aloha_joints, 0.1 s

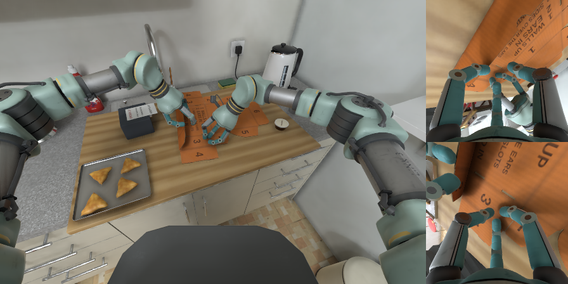R joints 85 20 -93 72 -87 72 -74, 570 14 52, -7 55 -84, 12 -83 -55, 14, tips 0 -14 147, 14 6 147, -14 7 147. L joints 89 32 -89 82 -104 78 17, 609 98 106, 16 -41 -90, 97 -10 22, 38, tips 0 30 147, 18 -12 145, -26 -15 147. Torso joints 402. Base. Head 0 47. Camera 103 -1 527, 68 0 -73, 0 -100 0
[1.561, 0.563, -1.545, 1.425, -1.812, 1.369, 0.294, 0.27, 0.000, 0.030, 0.147, 0.018, -0.012, 0.145, -0.026, -0.015, 0.147, 1.481, 0.352, -1.631, 1.263, -1.516, 1.255, -1.285, 0.10, 0.000, -0.014, 0.147, 0.014, 0.006, 0.147, -0.014, 0.007, 0.147, 0.402, 0.000, 0.000, 0.000, -0.001, 0.819]

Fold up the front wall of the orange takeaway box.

[1.551, 0.516, -1.586, 1.423, -1.869, 1.311, 0.485, 0.33, 0.000, 0.030, 0.146, 0.030, -0.017, 0.149, -0.025, -0.014, 0.147, 1.469, 0.346, -1.639, 1.252, -1.519, 1.255, -1.290, 0.22, 0.000, -0.014, 0.147, 0.023, 0.015, 0.152, -0.018, 0.021, 0.151, 0.401, 0.000, 0.000, 0.000, -0.003, 0.818]
